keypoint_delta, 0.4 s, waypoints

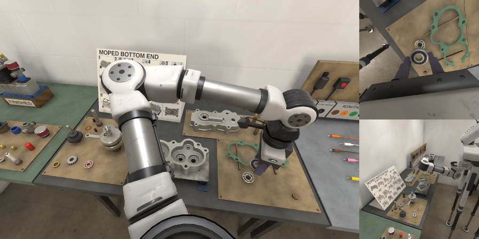R 242 451 256, 0 100 -1, 37 1 93, 45. Base. Camera 1388, 0 71 70, 100 0 0

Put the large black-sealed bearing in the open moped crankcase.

R351486530507500508488500494
